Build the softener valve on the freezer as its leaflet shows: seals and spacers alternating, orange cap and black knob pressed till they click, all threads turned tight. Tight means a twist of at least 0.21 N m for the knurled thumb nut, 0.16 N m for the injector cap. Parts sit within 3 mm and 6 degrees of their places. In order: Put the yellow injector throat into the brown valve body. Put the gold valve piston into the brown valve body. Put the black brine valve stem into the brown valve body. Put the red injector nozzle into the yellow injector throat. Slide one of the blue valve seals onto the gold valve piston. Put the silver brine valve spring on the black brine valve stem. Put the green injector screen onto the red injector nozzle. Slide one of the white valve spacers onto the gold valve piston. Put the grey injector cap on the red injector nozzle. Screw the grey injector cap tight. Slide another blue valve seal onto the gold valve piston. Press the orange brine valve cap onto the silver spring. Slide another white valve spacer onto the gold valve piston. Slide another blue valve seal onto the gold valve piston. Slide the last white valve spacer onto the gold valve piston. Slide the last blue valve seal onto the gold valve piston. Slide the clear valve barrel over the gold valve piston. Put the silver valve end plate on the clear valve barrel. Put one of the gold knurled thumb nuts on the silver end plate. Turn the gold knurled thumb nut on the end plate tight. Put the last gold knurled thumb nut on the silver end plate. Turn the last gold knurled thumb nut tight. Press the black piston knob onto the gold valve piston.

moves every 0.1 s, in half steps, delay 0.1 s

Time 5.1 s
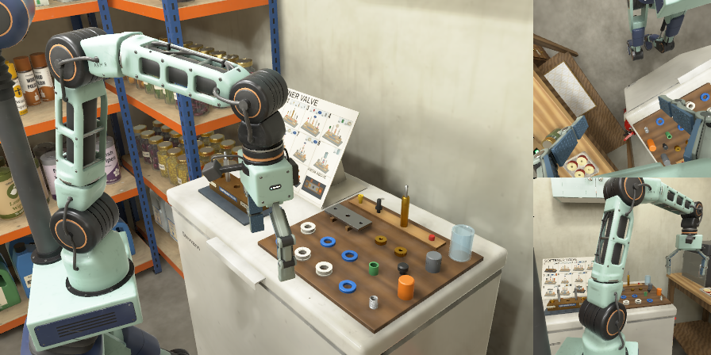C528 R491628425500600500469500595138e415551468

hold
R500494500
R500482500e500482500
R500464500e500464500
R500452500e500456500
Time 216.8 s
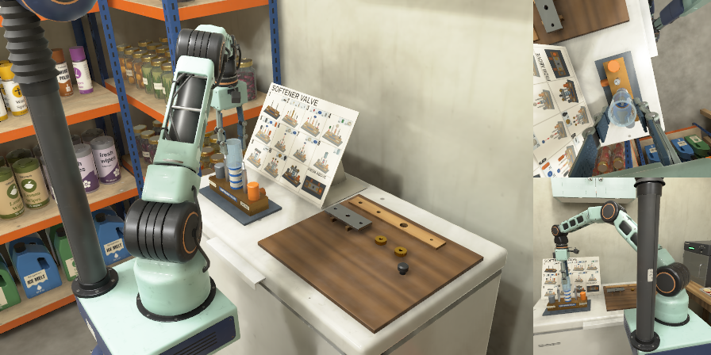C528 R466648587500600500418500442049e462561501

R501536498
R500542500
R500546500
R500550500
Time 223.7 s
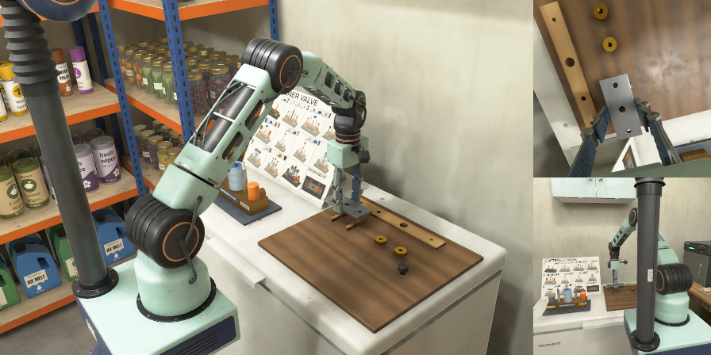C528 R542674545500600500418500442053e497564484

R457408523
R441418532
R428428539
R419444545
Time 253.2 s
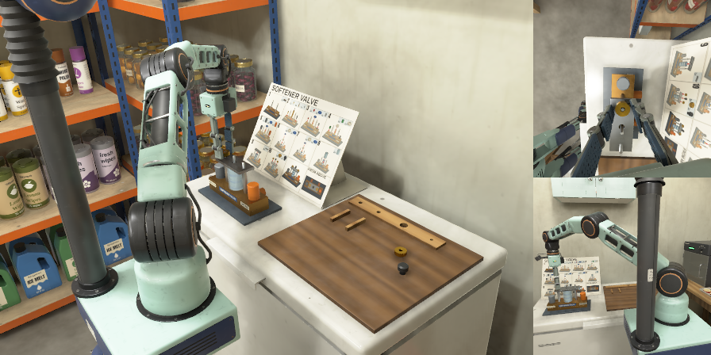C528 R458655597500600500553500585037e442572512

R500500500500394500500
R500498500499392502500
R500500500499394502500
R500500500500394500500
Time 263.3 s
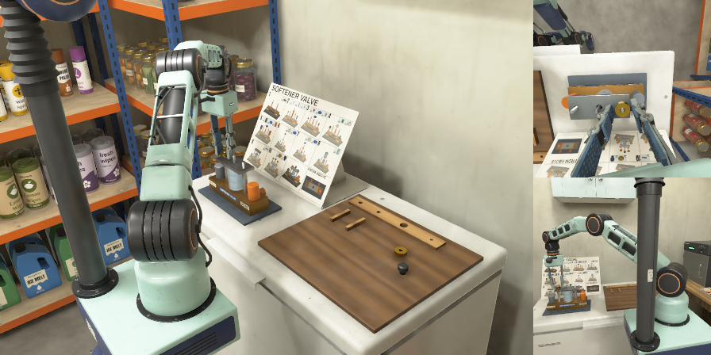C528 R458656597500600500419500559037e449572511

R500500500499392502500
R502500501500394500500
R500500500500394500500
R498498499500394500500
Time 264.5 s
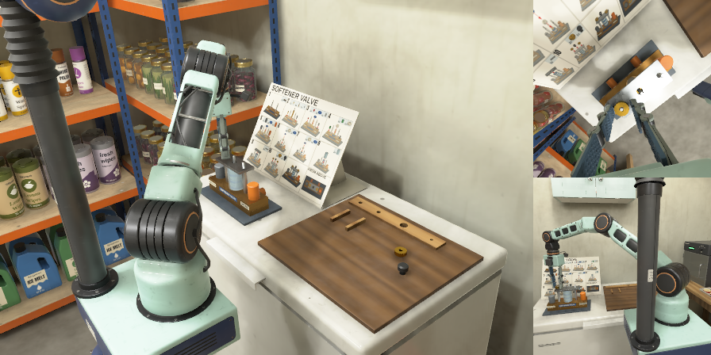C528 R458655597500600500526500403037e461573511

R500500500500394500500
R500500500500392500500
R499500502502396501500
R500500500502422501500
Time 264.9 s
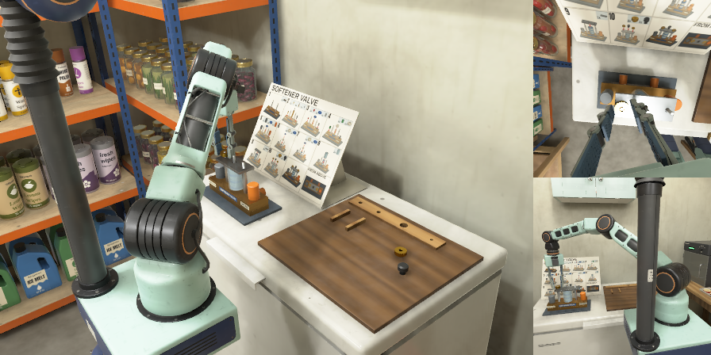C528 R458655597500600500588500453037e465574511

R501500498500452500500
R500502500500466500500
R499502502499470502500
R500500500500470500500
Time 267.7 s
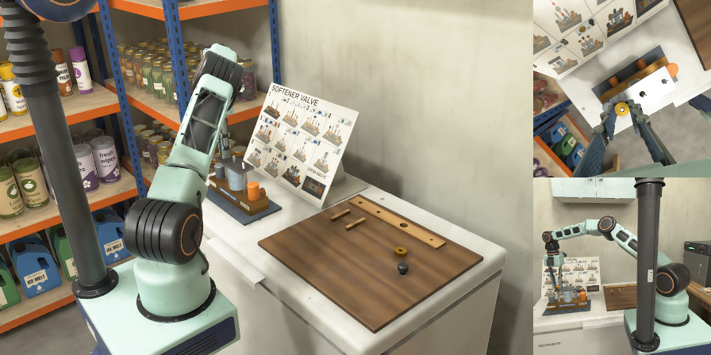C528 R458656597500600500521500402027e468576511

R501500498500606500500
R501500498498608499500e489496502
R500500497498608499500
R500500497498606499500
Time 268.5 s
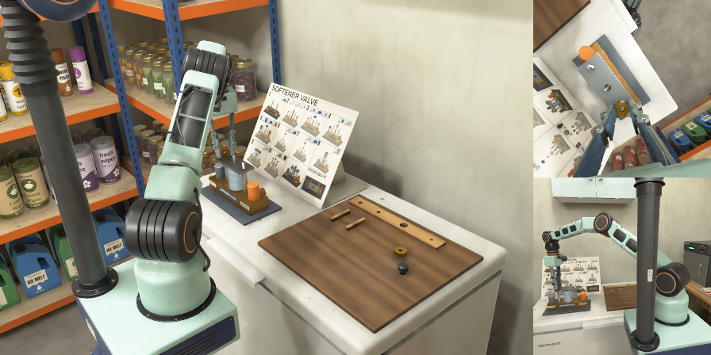C528 R458656598500600500401500485027e461573511

R500500497500608500500
R500500497500606500500
R500500497498608499500
R500500497497608500500
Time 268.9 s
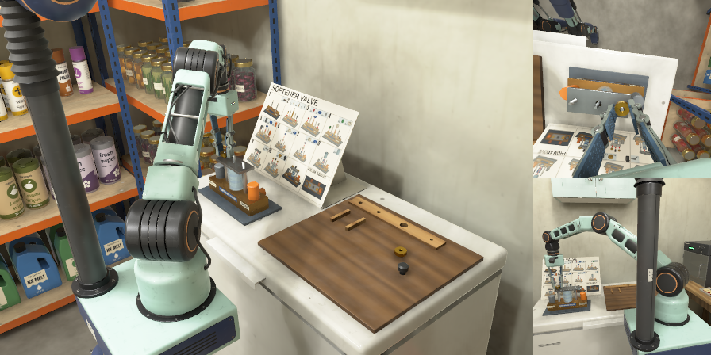C528 R458656598500600501422500562027e457571511

R500500497499606502500
R500500497498608499500
R498500499498608499500
R498500499498608499500
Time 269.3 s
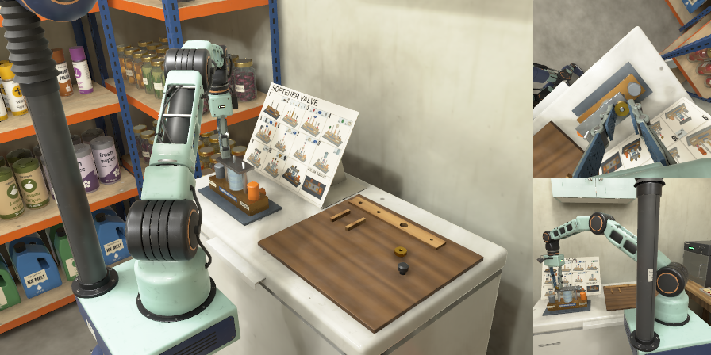C528 R458656597500600500493500600027e453571511

R498500499498606499500
R498500499498606499500
R498500499498608499500
R498500499498608499500
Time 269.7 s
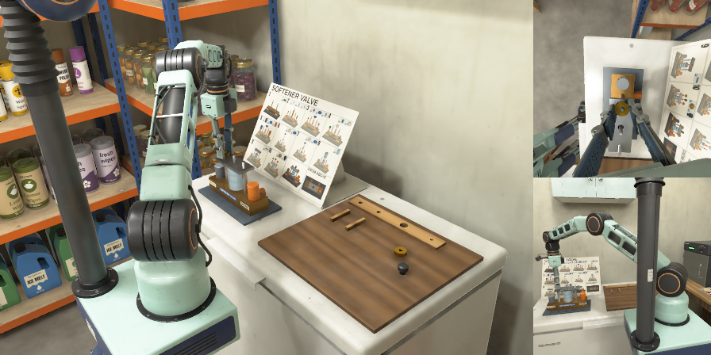C528 R458656597500600500568500574027e449571511

R498500499500600500500
R498500499500576500500
R498500499500548500500
R498500499500536500500
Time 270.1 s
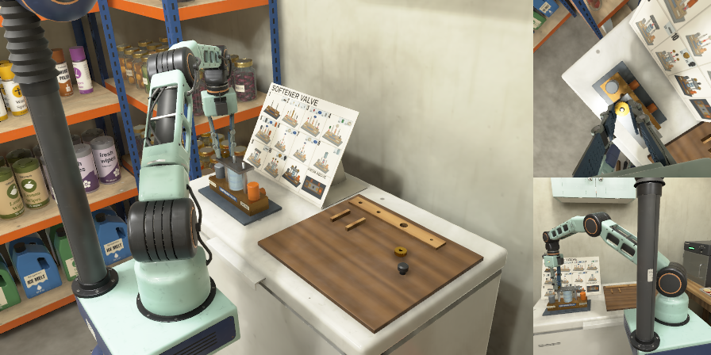C528 R458656597500600500599500517027e445571512

R498500499498532499500
R500502497498532499500e480508503
R500502497500534500500e451516507
R500500497500524500500e451516507
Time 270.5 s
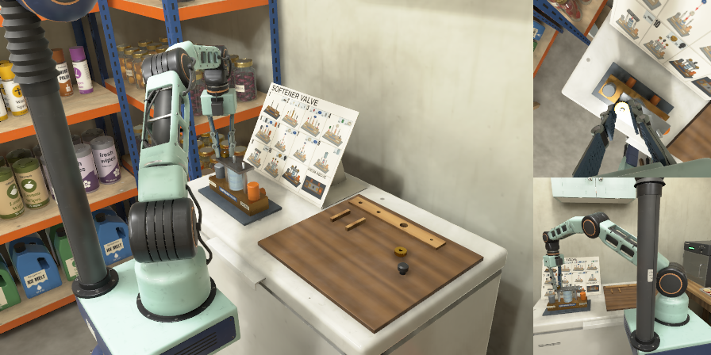C528 R458656597500600500600500491027e442572512

R498500499
hold
hold
R498500499498498499510
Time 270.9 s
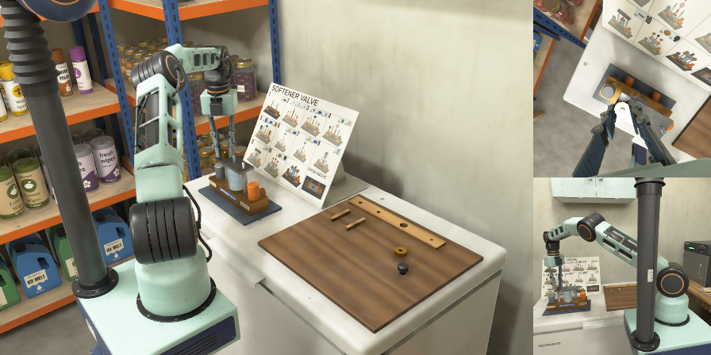C528 R458656597500600501599501483027e436574513

hold
hold
R503500500
R503500500500488500500
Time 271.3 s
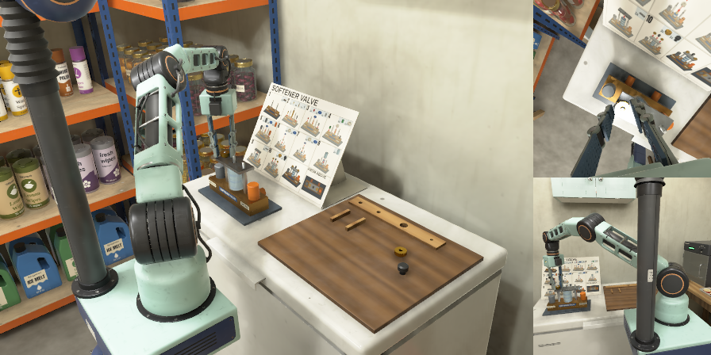C528 R458656597500600500599500484037e436575513

R502500501500448500500
R500500500500410500500
R500500500502396501500
R500498500502394501500
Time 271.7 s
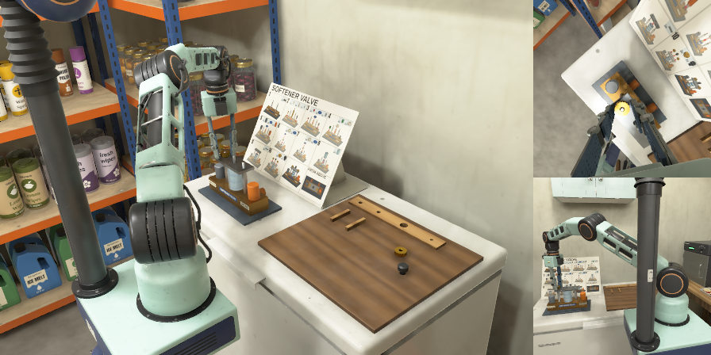C528 R458656597500600500595500530037e438574513

R502498501500394500500
R500500500500394500500
R500502500500394500500
R500500500500394500500
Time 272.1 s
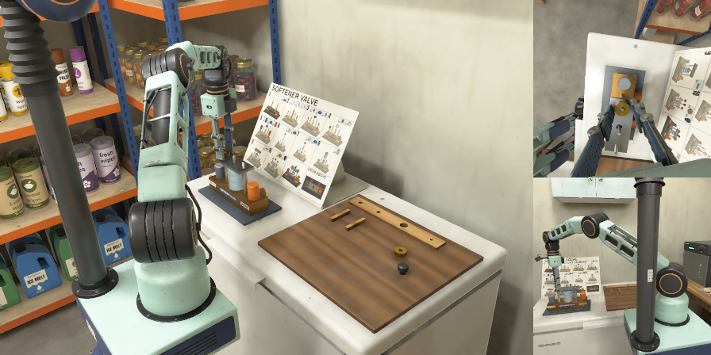C528 R458656597500600500544500590037e442572512

R500500500499394502500
R500500500499394502500
R500500500500394500500
R500498500502396501500
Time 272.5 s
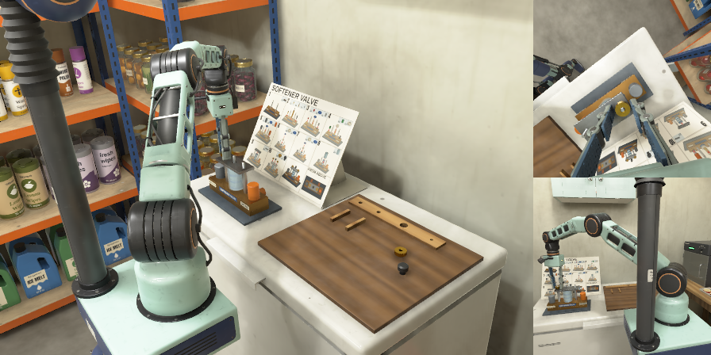C528 R458656597500600500465500594037e446572512

R500500500500396500500
R500500500500396500500
R497500500499394502500
R500500500500396500500e512502501
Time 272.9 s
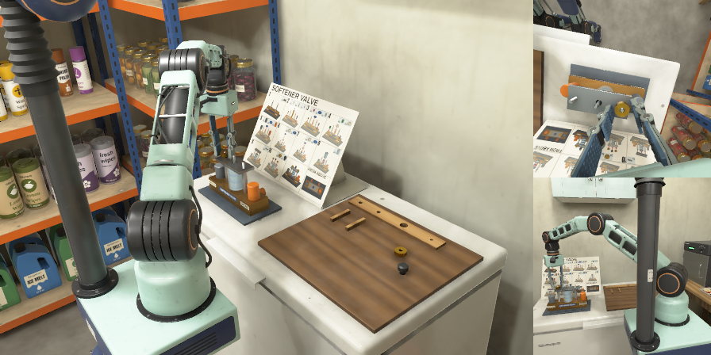C528 R458656597500600500408500540037e450571511

R500502500500394500500
R500500500500394500500
R503500500500396500500
R501500498499396502500
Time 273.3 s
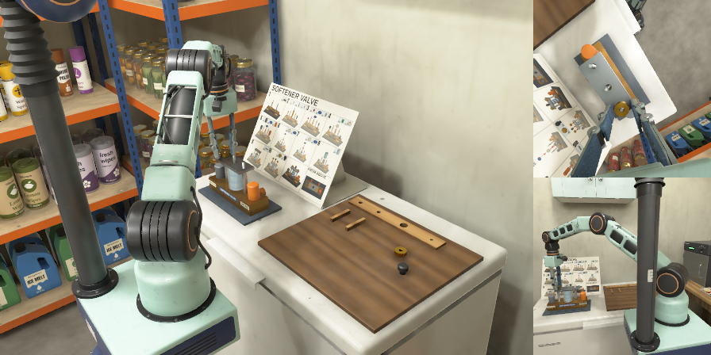C528 R458656597500600500408500461037e453572511

R500500500499394502500
R500500500500394500500
R500500500502396501500
R500500500502396501500
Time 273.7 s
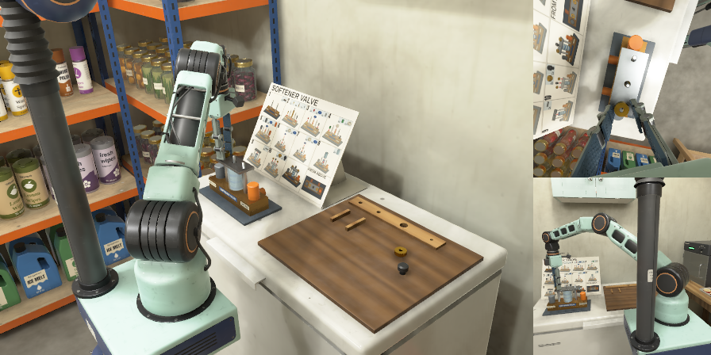C528 R458656597500600500465500406037e458572511

R500500500500396500500
R500500500500394500500
R500500500500394500500
R500500500500396500500
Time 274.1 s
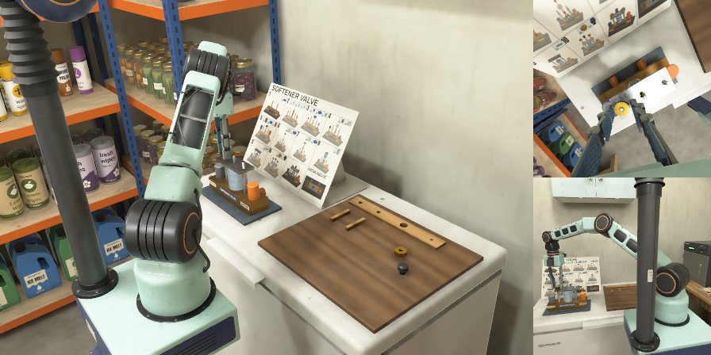C528 R458656597500600500543500410037e462573511

R500500500502396501500
R500500500502396501500
R500500500500396500500
R500500500500408500500
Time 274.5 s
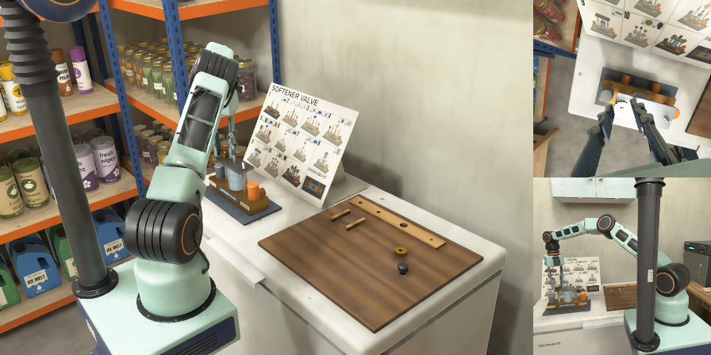C528 R458656597500600500595500468037e466574510

R502500501500448500500
R502500501500484500500
R497500500
hold
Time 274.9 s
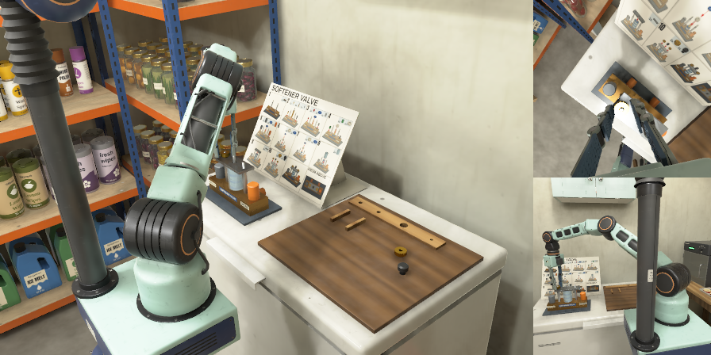C528 R458656597500600500600500501037e467576511

R500500500500502500463
hold
R500500500
hold
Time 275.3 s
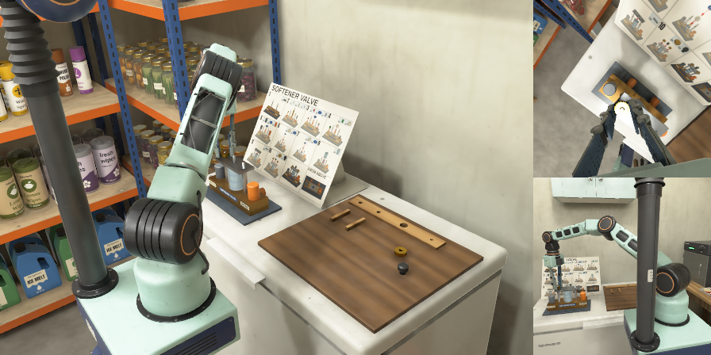C528 R458656597500600500600500501028e467576511

hold
hold
R500500500500512500500
R500500500500552500500
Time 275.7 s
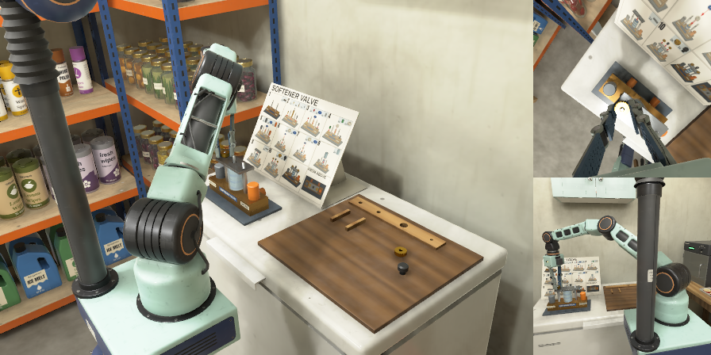C528 R458656597500600500600500499027e467576511

R500500500500588500500
R500500500500600500500
R500500500500602500500
R500500500500602500500
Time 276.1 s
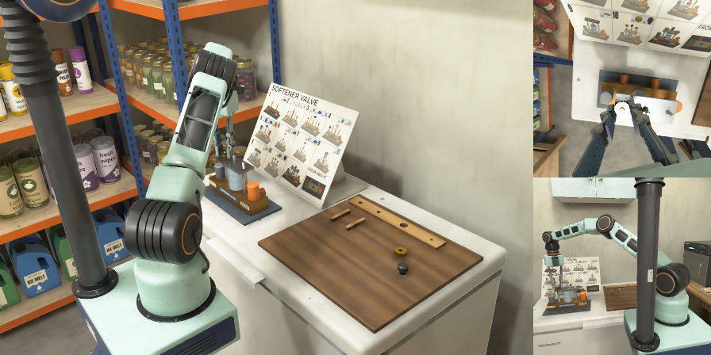C528 R458656597500600500580500440027e465575511

R500500500498604499500
R500500500498604499500
R501500498498602499500
R501500498498604499500
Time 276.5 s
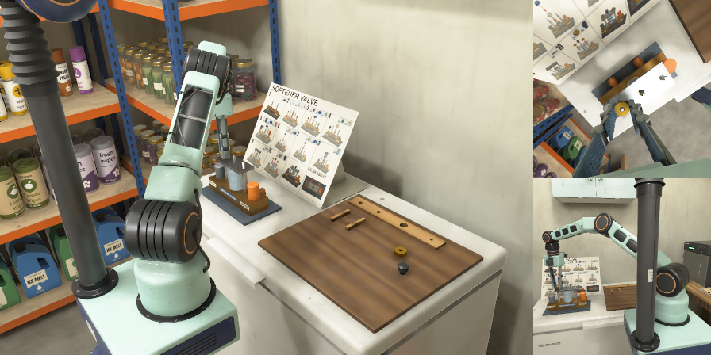C528 R458656597500600500513500401027e461573511

R501500498498602499500
R501500498498602499500
R501500498498604499500
R501500498498604499500
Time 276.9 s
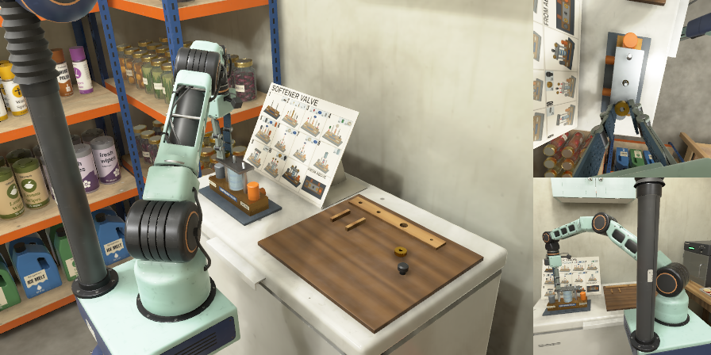C528 R458656598500600501439500421027e458572511

R500500497498602499500
R500500497497602500500
R500500497497602500500
R500500497500602500500
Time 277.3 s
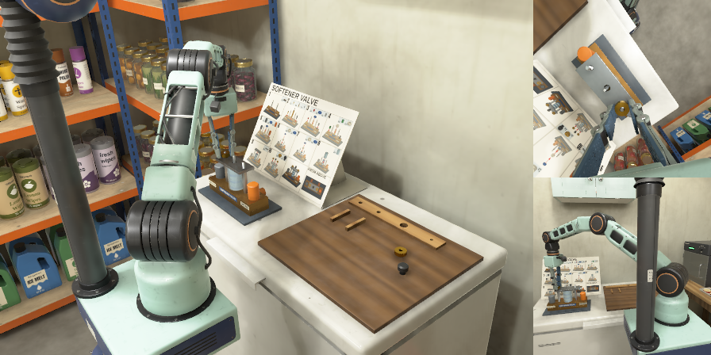C528 R458656598500600500401500487027e454572511

R500500497500604500500
R500500497498602499500
R500500497497604500500
R500500497500602500500
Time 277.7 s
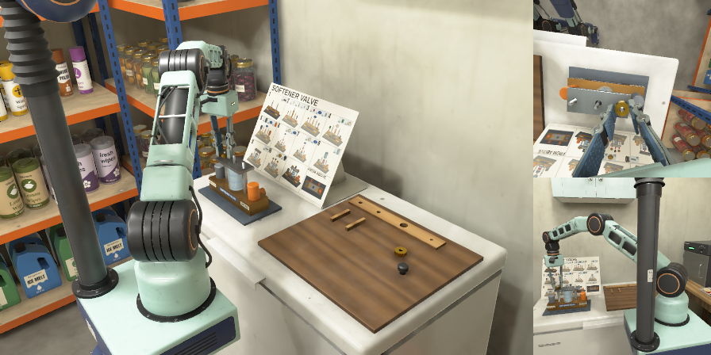C528 R458656598500600500421500561027e450572511

R498500499500602500500e474500501
R498500499498602499500
R498500499498602499500
R498500499498602499500
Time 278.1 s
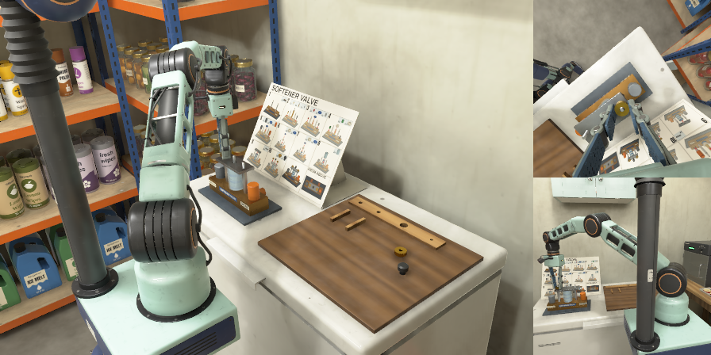C528 R458656597500600500487500599027e445572512

R498500499498604499500
R498500499500604500500
R498500499500598500500
R498500499498584499500
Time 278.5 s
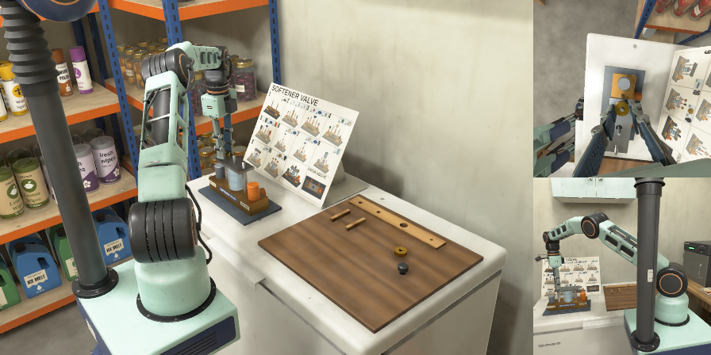C528 R458656597500600500561500579027e442573512

R498500499498566499500
R498500499500550500500
R498498499500538500500
R498498499500520500500
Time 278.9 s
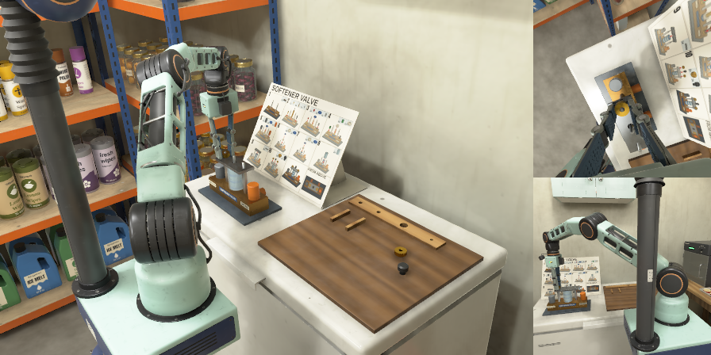C528 R458656597500600500590500543027e439573512

hold
hold
R498498499500510500500
R498498499500518500500
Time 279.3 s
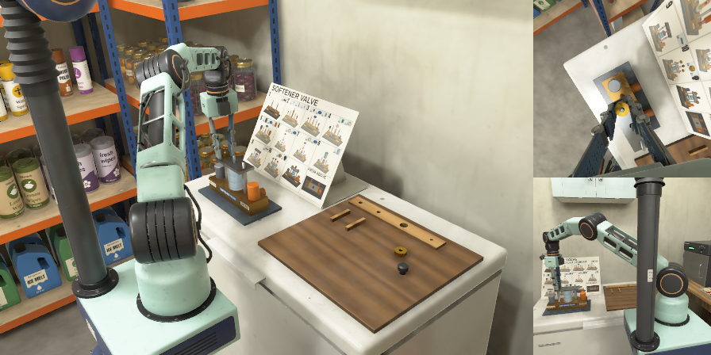C528 R458656597500600500593500538027e439574512

R498498499500514500500
hold
hold
R498498499500502500519
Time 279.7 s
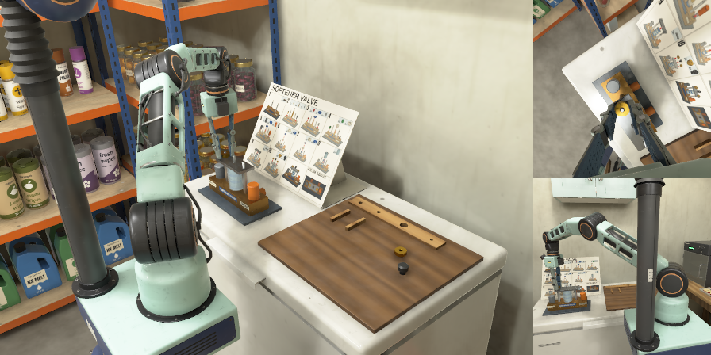C528 R458656597500600500595500531027e438574513

hold
R500498500
hold
R503498500
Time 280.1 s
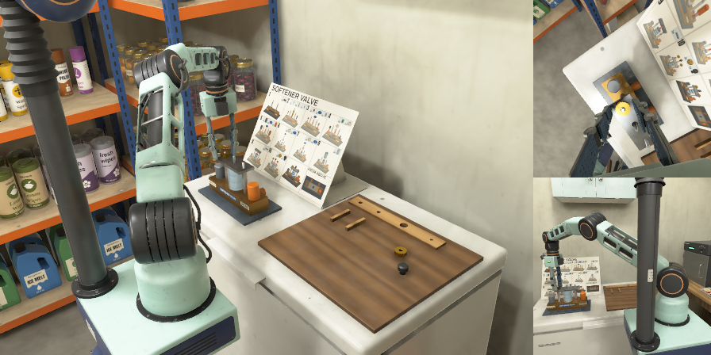C528 R458656597500600500595500530046e438574512

R501478498
R504458498500498500500
R511446491500486500500
R523448482500472500500
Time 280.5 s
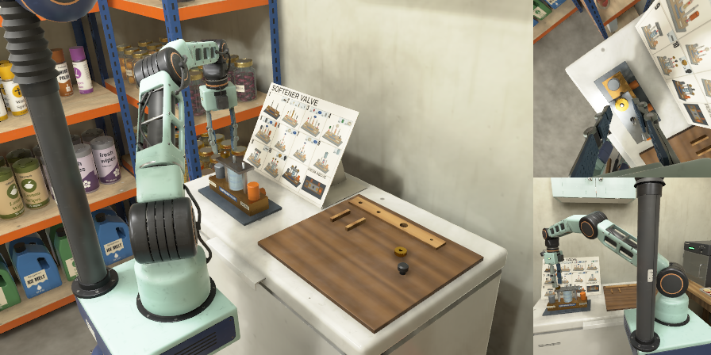C528 R459650597500600500595499532046e439572512

R536460469499466502500
R547480462499464502500
R552498458500462500500
R550508457500462500500
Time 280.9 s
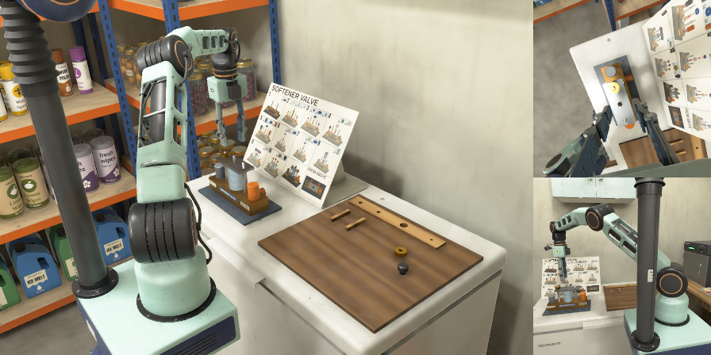C528 R467643590500600500583500556046e442565507

R550512457500462500500
R553514457498462499500
R550516457498462499500
R549516459500462500500
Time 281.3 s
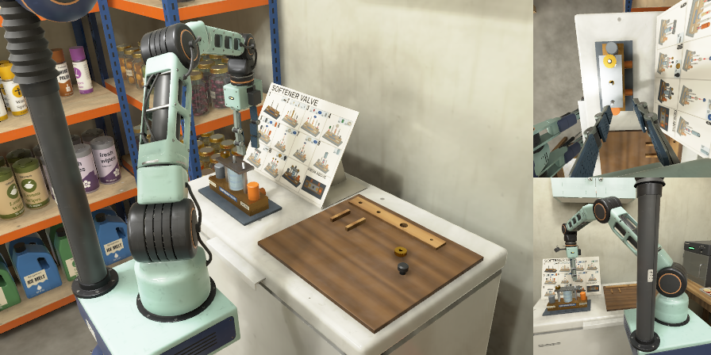C528 R479646580500600500563500577046e447558501

R552516458500464500500
R550514457500464500500
R550516457500462500500
R550516457500462500500
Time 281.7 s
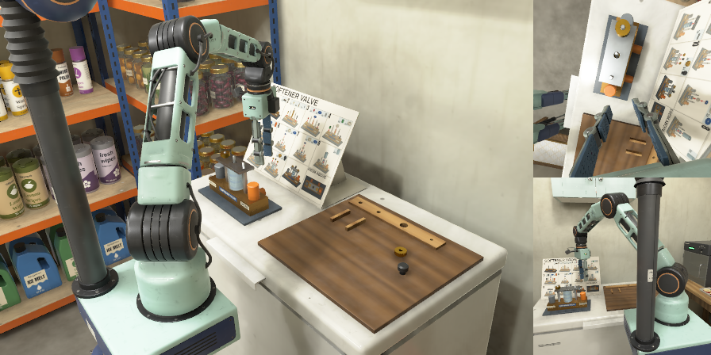C528 R490650571500600501538499592046e453553495

R549516459497464500500
R552516458498462499500
R551516460500462500500e522492486
R550514457500462500500e522494486
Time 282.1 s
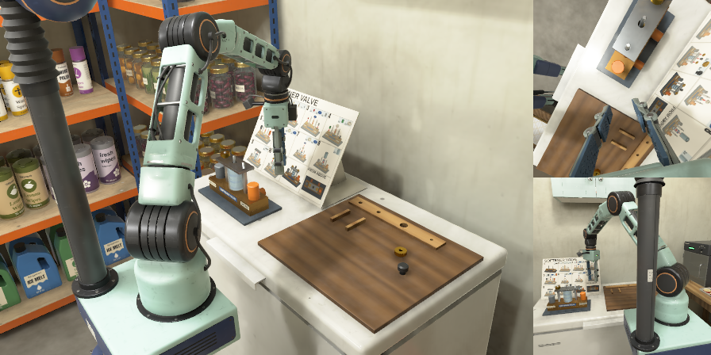C528 R501653561500600500510500599046e459551491

R552516458500462500500
R550516457500462500500
R550516457500464500500
R550516457500464500500
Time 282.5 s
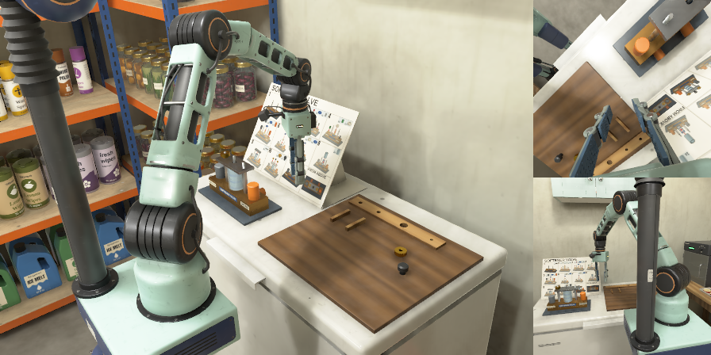C528 R512657552500600500481500598046e465550488

R552516458500462500500
R552516458500462500500
R552516458498462499500
R549516459498462499500
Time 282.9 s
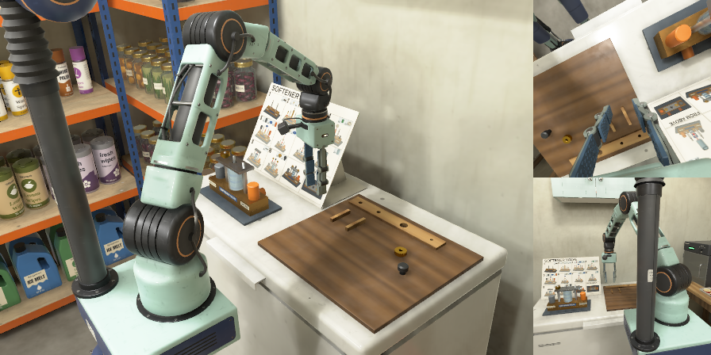C528 R523661542500600500454500589046e471549484

R549516459500464500500
R550516457500462500500
R550516457500462500500
R552516458500462500500
